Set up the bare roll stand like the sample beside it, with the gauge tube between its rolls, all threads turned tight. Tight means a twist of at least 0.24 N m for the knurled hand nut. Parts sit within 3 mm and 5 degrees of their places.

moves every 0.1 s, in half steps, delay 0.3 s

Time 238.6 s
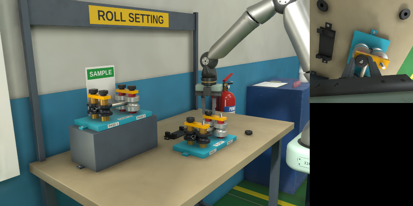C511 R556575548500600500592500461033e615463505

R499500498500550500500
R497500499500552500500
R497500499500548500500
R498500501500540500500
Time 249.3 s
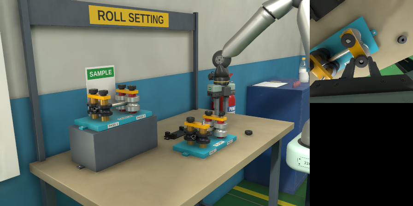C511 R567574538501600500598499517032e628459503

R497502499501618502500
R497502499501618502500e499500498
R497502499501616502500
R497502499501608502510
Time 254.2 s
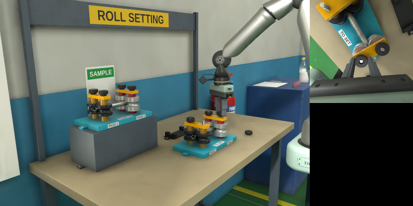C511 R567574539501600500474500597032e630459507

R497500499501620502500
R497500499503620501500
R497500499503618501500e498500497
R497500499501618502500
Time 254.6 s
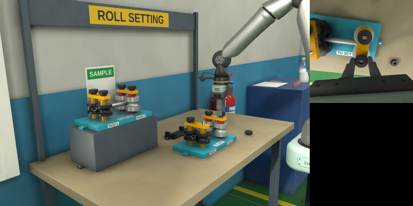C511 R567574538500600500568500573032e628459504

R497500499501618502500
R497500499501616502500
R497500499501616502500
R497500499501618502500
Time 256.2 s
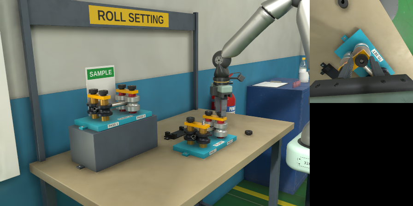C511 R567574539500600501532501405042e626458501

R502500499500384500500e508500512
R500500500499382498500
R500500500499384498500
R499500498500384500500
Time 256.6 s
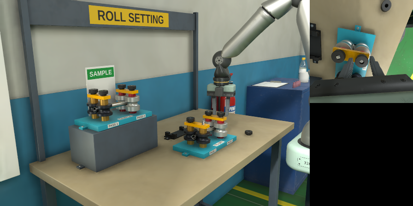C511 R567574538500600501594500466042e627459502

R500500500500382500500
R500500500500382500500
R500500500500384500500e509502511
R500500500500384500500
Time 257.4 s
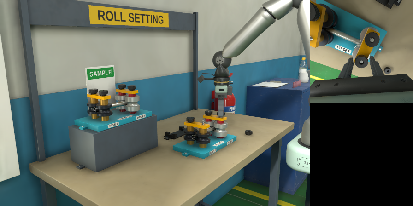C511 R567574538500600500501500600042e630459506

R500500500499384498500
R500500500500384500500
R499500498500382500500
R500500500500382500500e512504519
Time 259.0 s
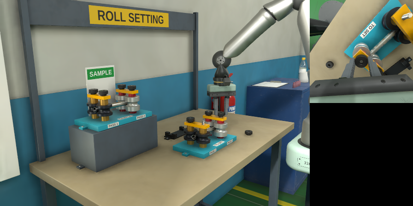C511 R567574539500600500401500510032e632460511

R497500499501618502500
R497500499499620503500
R497500499501618502500
R497500499501618502500
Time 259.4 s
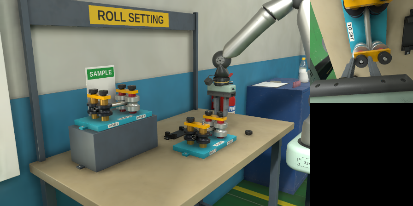C511 R567575538501600501446500584032e630459508

R497500499501618502500
R497500499501616502500
R497500499501616502500e500500496
R497500499501616502500
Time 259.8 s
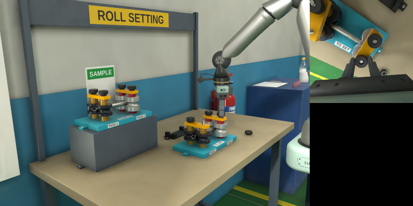C511 R567575539501600500533500594032e628459505

R497500499501618502500
R497500499501618502500
R497500499501618502500
R497500499501616502500
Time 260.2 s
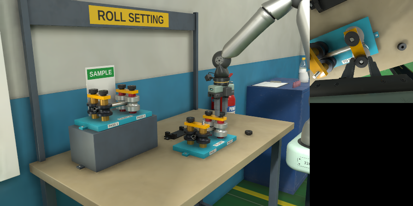C511 R567575539500600500590500544032e628459505

R497500499501616502500
R497500499501616502500e499500498
R497500499501618502500
R497500499501618502500
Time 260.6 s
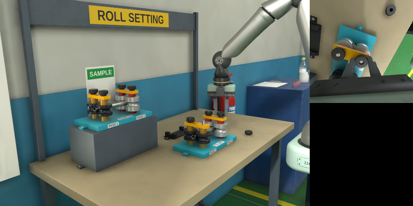C511 R567575539500600500585500448032e626459502

R497500499501608502510
R497500499501566502500
R500500500501524502500
hold
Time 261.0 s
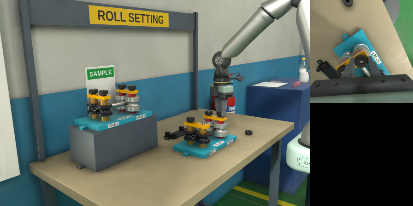C511 R567575539500600500515500401040e626459501

R500500500500492500500
R498500501500450500500
R500500500500406500500
R500500500499386498500
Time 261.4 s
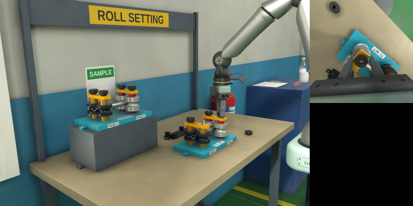C511 R567575538500600501506501400042e626459501

R500500500501382497500e506500510
R500500500500384500500
R502500499500384500500
R499500498500382500500
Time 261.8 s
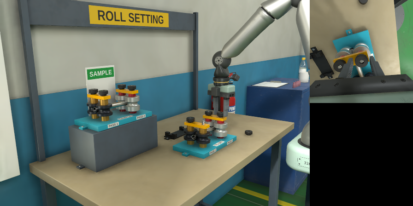C511 R566575538500600501576500435042e626459502

R500500500500382500500
R501500502499384498500
R500500500501384497500e506502513
R500500500500382500500
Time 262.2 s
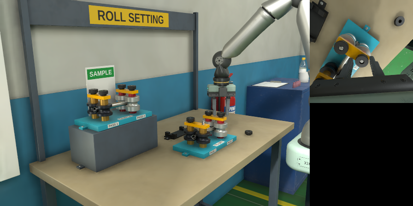C511 R567575538500600501598500519042e628459503

R501500502500384500500
R500500500500384500500
R500500500500382500500
R500500500500382500500e507502515
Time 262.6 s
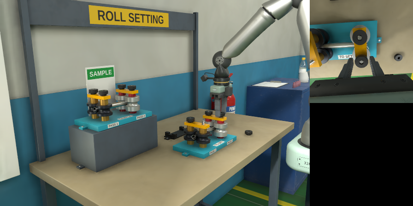C511 R567575539500600501547500588042e629459505

R499500498501382497500
R500500500501384497500
R499500498500384500500
R500500500500384500500e511502514
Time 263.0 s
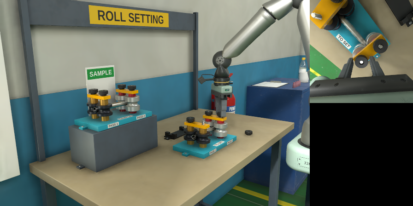C511 R567575539500600501460500592042e630459508

R500500500500384500500
R501500502500382500500
R500500500500390500500
R500500500500432500500
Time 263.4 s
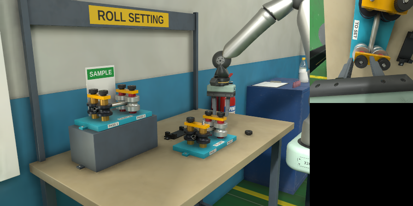C511 R567575538500600501403500526042e632460510

hold
hold
hold
R500500500500504500460
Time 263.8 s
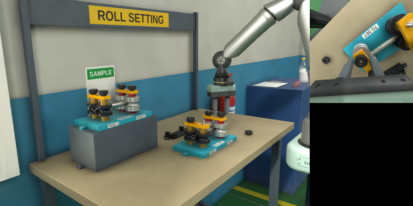C511 R567575538500600501404500474042e633460512

R500500500500514500460
R497500499500552500467
R497500499500594500500
R497500499500614500500e494498490
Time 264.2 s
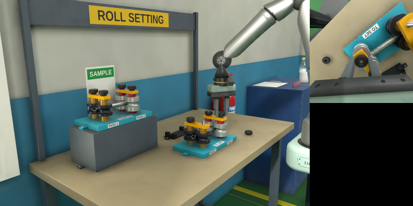C511 R567575538500600501402500478033e633460512

R497500499500618500500
R498500501501618502500
R497500499501616502500
R497500499501616502500
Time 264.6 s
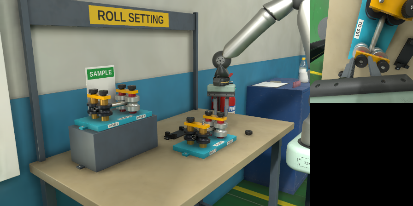C511 R567575538500600500411500545033e631460510

R497500499501616502500
R497500499501616502500e497498495
R497500499501616502500
R497500499501616502500
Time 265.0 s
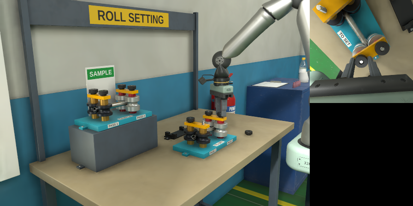C511 R567575538501600500479500598033e629459507

R497500499501618502500
R497500499501616502500
R497500499501616502500
R497500499501616502500e500500496
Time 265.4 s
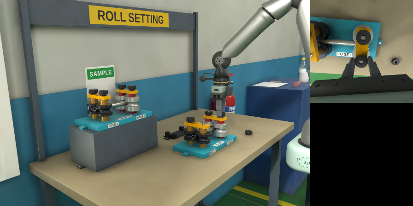C511 R567575539501600500571500570033e628459505

R497500499501616502500
R497500499501618502500
R497500499501616502500
R497500499501616502500
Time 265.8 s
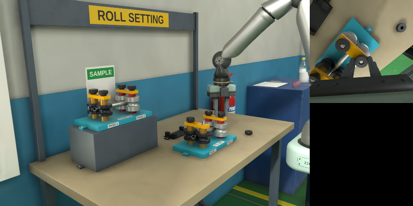C511 R567575539500600500599500489032e627459503

R497500499501616502500
R497500499501616502500
R497500499501608502510e501500497
R497500499501568502509
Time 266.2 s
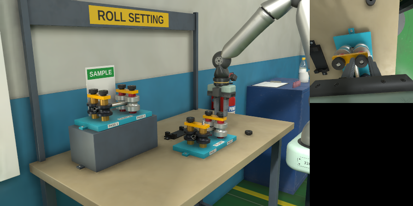C511 R567575539501600500553500415032e626459501

hold
hold
R500500500500492500500
R500500500500450500500
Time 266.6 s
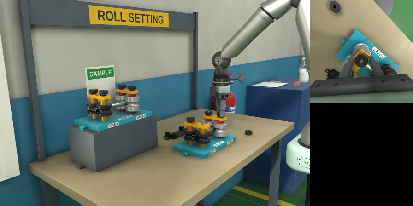C511 R567575538500600500504500400041e626459501

R500500500500406500500
R500500500500386500500
R500500500500384500500
R501500502500384500500
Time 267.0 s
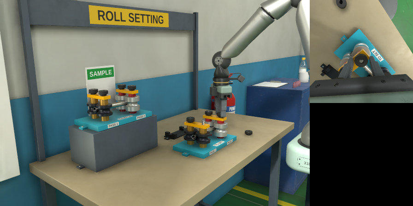C511 R567575538500600500540500408041e626459501

R501500502502382499500e506500513
R500500500501382497500
R500500500499384498500
R499500498500384500500
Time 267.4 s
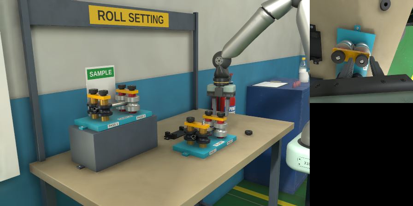C511 R567575539500600501593501463041e627459502

R502500499500384500500
R500500500499382498500
R500500500499382498500
R500500500500384500500e509502513
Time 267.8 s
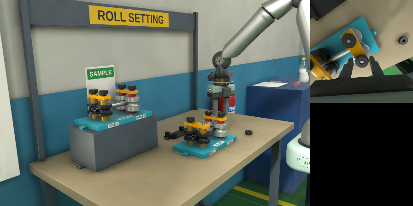C511 R567575538500600501581500559041e628459504

R500500500500384500500
R501500502500384500500
R500500500500384500500
R500500500502382499500
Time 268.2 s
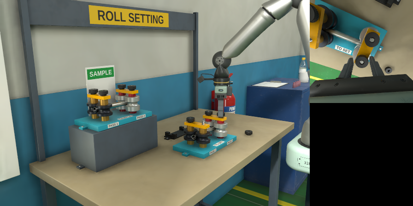C511 R567575539500600500504500600041e629459507

R500500500502382499500e510504515
R500500500499384498500
R501500502499384498500
R499500498500382500500
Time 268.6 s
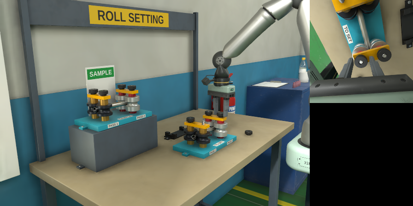C511 R567575538500600501424499565041e631459509

R499500498500392500500
R500500500500434500500
R500502500500478500500
hold
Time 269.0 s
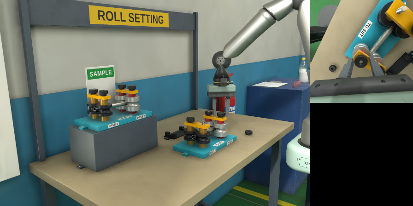C511 R567575538500600501400500493041e632460511

R500500500500500500500
hold
R500500500500502500460
R498500501500504500500
R498500501500512500500
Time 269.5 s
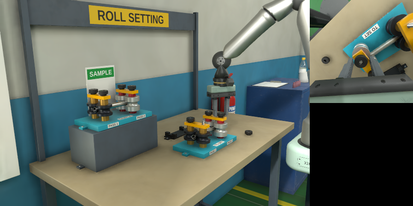C511 R567575538500600501404500474041e633460512

R498500501501552502500
R498500501501596502500e495498492
R498500501501614502500
R498500501499616503500
